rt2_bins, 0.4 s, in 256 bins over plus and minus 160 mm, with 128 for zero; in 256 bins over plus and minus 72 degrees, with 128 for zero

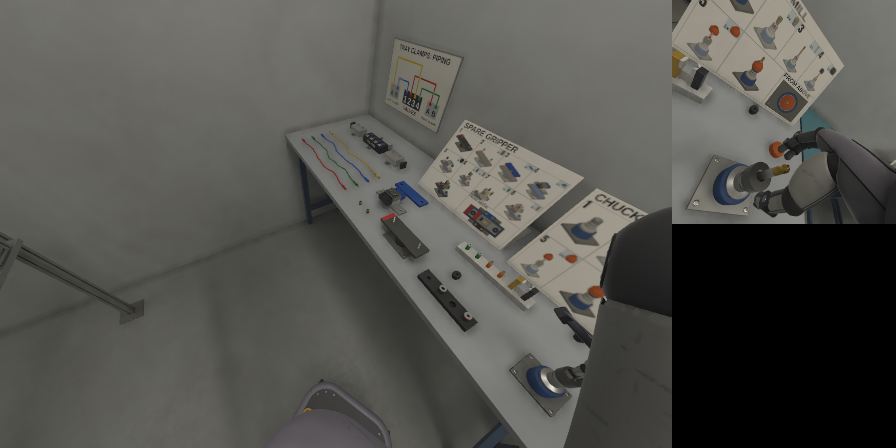R 432 -335 142, -1 1 -100, 56 -83 -1, 54, tips 13 6 104, 20 72 106, 5 73 105, -9 34 55. Base. Camera 117 40 657, 56 35 -75, 53 -85 0

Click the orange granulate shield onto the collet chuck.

0 134 110 160 128 128 148 81 128 128 128 128 128 128 128 128 128 128 128 128 128 128 128
